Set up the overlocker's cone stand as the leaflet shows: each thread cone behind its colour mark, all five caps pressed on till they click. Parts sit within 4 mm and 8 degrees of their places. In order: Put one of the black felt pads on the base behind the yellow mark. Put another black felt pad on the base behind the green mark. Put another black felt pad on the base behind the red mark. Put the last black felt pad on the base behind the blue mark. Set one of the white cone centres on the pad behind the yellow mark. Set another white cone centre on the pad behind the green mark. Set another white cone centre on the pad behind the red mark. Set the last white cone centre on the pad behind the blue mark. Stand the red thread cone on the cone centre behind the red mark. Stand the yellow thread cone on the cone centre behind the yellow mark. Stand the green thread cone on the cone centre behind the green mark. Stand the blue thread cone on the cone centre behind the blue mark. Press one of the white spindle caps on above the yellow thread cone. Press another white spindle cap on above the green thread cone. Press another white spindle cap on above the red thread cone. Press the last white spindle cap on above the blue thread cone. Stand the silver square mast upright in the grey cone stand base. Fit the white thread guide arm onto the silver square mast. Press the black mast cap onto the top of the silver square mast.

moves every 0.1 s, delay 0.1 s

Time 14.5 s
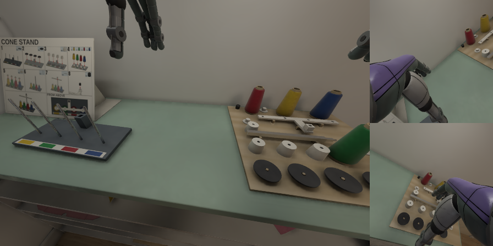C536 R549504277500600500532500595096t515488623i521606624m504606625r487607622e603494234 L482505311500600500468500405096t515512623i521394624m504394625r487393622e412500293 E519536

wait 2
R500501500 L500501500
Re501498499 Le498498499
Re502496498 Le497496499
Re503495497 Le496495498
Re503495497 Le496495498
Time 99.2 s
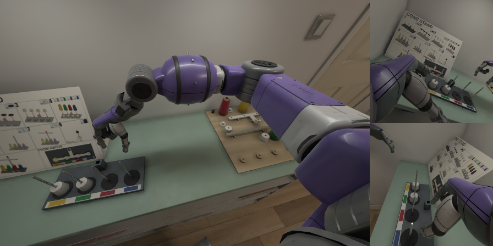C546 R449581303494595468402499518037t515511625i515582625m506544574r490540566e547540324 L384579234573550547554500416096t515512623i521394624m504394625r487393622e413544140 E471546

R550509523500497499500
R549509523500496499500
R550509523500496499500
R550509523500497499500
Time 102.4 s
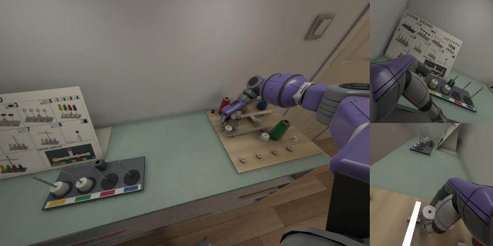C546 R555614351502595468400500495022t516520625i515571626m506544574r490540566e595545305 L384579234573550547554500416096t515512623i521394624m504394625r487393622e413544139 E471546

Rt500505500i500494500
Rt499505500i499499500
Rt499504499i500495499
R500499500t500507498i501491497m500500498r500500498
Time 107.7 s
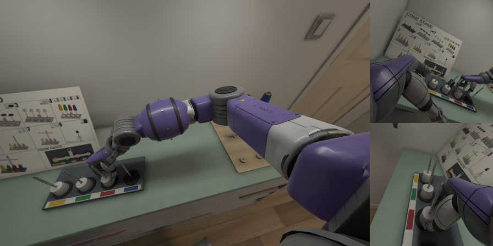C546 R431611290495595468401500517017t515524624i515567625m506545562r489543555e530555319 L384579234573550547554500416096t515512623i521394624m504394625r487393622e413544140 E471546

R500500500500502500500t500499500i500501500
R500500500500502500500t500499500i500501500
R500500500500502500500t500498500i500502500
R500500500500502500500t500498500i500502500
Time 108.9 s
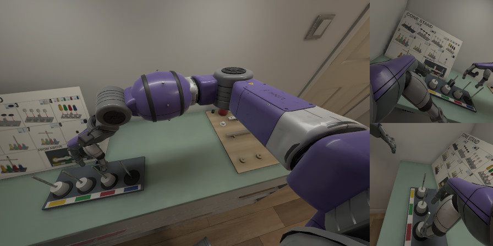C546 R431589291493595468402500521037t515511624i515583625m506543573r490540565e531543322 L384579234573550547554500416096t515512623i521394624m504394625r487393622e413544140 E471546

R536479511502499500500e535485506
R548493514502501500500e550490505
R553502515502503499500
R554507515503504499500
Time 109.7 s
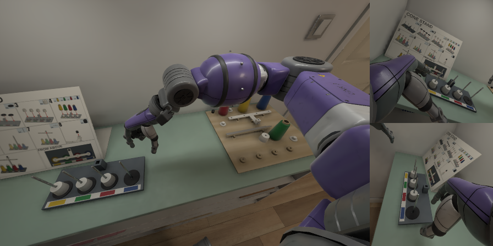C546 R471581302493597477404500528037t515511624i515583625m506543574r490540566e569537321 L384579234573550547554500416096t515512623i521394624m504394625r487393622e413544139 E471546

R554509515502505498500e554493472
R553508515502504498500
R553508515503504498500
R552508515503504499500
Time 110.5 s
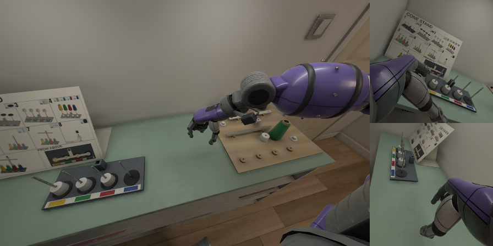C546 R518588315494599485409500541037t515511624i515583625m506543574r490540566e610531290 L384579234573550547554500416096t515512623i521394624m504394625r487393622e413544139 E471546

R554508516503504498500
R553508516503505498500e515494463
R553508516503505498500e511497467
R554508516503504499500e509498469
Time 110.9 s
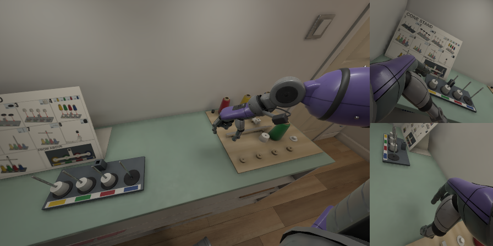C546 R538591322495599490411500547037t515511624i515583625m506543574r490540566e619527272 L384579234573550547554500416096t515512623i521394624m504394625r487393622e413544139 E471546

R554508515502504498500
R554508516503504498500
R553508516503504498500
R552509516503505498500
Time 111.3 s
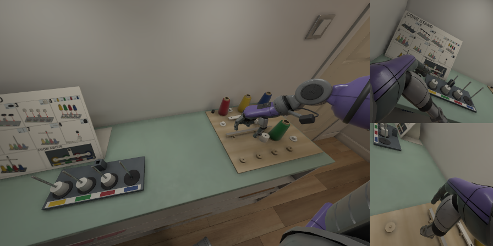C546 R564595329496600495415500553037t515511624i515583625m506543574r490540566e622526260 L384579234573550547554500416096t515512623i521394624m504394625r487393622e413544140 E471546

R553511516503505498500e502508490
R551513515502504498500
R549516514502504498500
R535518510502503498500
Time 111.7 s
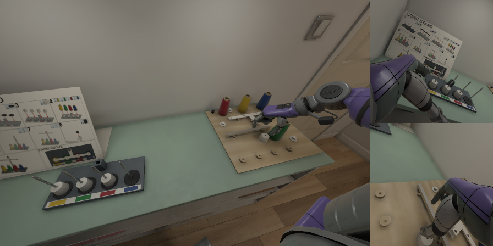C546 R587600336498600498419499558037t515511624i515583625m506543574r490540566e623529256 L384579234573550547554500416096t515512623i521394624m504394625r487393622e413544140 E471546

R523517507501502498500
R510510503
hold
hold
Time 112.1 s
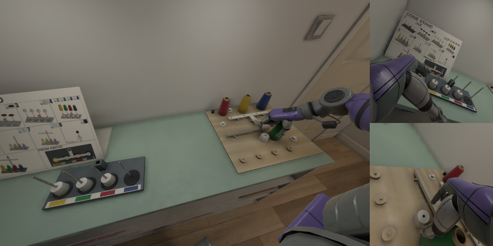C546 R595606338500600499420500560037t515511624i515583625m506543574r490540566e623531258 L384579234573550547554500416096t515512623i521394624m504394625r487393622e413544140 E471546

hold
R499509500t500502500i500497500
R499518500t500505500i500495500
R499518500501500500500i500495500
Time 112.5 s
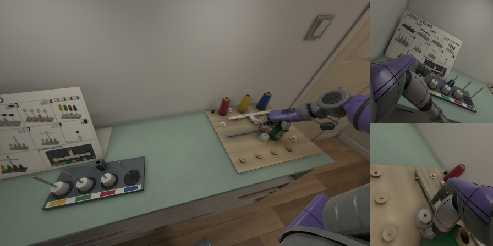C546 R595609338500600499420500560035t515512624i515581625m506543574r490540566e623532259 L384579234573550547554500416096t515512623i521394624m504394625r487393622e413544140 E471546

R500515500t500504500i500495500
R500508500t500504500i500495500
R500503500t500504500i500495500
Rt500504500i500495500
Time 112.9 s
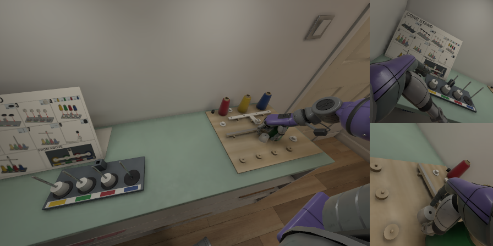C546 R595614338500600500420500560028t515517625i515575625m506543574r490540566e622533261 L384579234573550547554500416096t515512623i521394624m504394625r487393622e413544140 E471546

Rt500504500i500495500
Rt500504500i500495500
Rt500505500i500495500
Rt500505500i500495500
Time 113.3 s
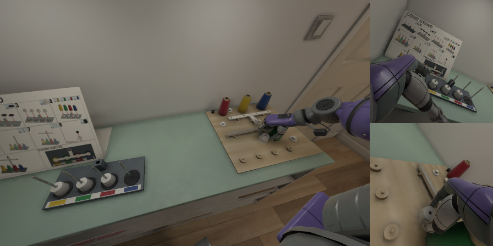C546 R595614338500600500420500560019t515522625i515569625m506543574r490540566e622533261 L384579234573550547554500416096t515512623i521394624m504394625r487393622e413544140 E471546

Rt500501500i500499500
R500499500t501504499i501495499
R500491500t501509498i502491498m500500497r500500497
R497482499t501512497i502488497
R484477498500499500500m500500497r500500497
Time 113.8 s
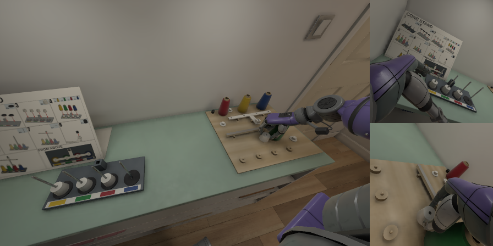C546 R595611338500600500420500560016t515524624i516567626m506543572r490540564e622533260 L384579234573550547554500416096t515512623i521394624m504394625r487393622e413544140 E471546

R468477496500497500500t501512498i501487497m500500497r500500497
R456481495500495500500m500500497
R449484495499494500500i501488497m500500497r500500497e499495507
R447487495499494500500
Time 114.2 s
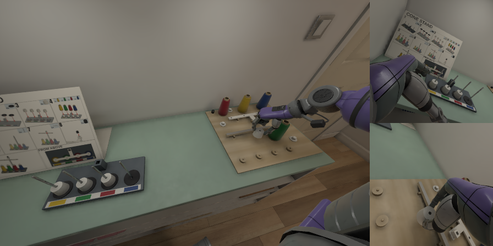C546 R580602336501600500417500556016t515524625i515567626m506543568r490540561e623529259 L384579234573550547554500416096t515512623i521394624m504394625r487393622e413544140 E471546

R445487494500494501500t501512497m500500497r500501497
R447488494500495501500
R447489494500495500500
R446489492500494500500m500501498r500501499
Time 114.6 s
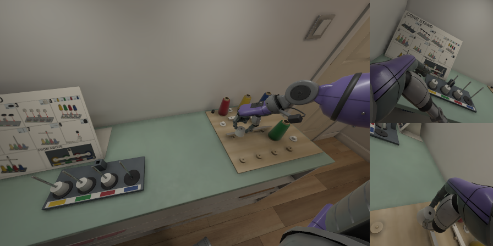C546 R557596334500600500413500549016t515524624i515567626m506543565r490541557e621527266 L384579234573550547554500416096t515512623i521394624m504394625r487393622e413544140 E471546

R447489491500494501500
R448489490500494501500
R448489489500494501500m500501499r500501499
R448489487500494500500
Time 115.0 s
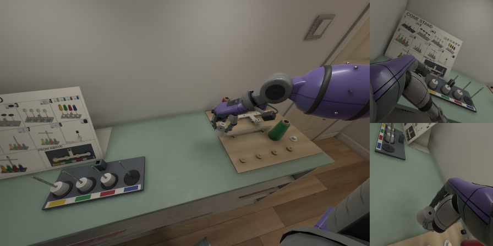C546 R534592330500600500409500541016t515524624i515567626m506544563r490542557e617529279 L384579234573550547554500416096t515512623i521394624m504394625r487393622e413544140 E471546

R448489485500494500500
R450489484500495501500
R449488482500494501500e469505538
R450488480500494500500
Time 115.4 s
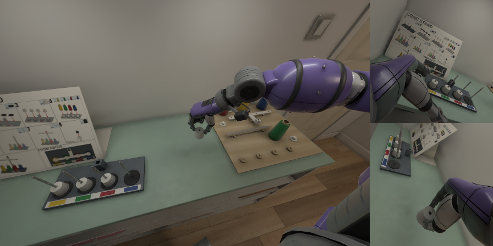C546 R511587324500600500406500533017t515524624i515567626m506545563r490543556e607532294 L384579234573550547554500416096t515512623i521394624m504394625r487393622e413544140 E471546

R451489479500494500500
R451489477500494500500
R452489477500495501500
R451489475500494501500e449499529
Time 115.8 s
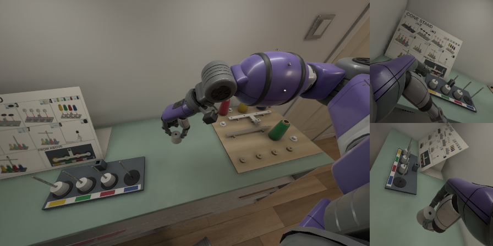C546 R490582314500600500403500524017t515524624i515567626m506545563r490543556e591534310 L384579234573550547554500416096t515512623i521394624m504394625r487393622e413544140 E471546

R452489474500494500500e447496526
R453490474500494500500e445496521
R453492474500494501500
R453494474500495501500
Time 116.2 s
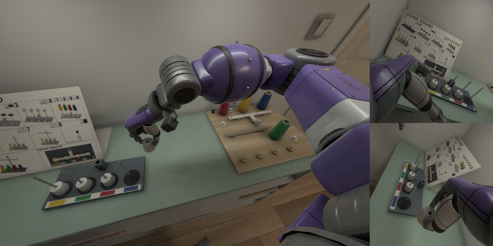C546 R469577303500600500401500516017t515524624i515567626m506545563r490543556e568533321 L384579234573550547554500416096t515512623i521394624m504394625r487393622e413544139 E471546

R456498475500495500500
R465504481500496500500
R478509488500497501500
R490507495
